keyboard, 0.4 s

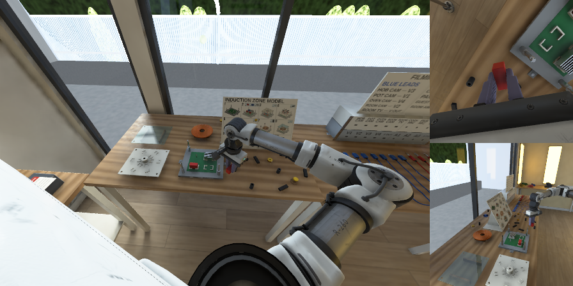R 73 530 403, 0 100 -1, -72 0 69, 19. Base. Camera 630, 0 68 73, 100 0 0

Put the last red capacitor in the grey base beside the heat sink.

> a65 r19 w41 e30 x19
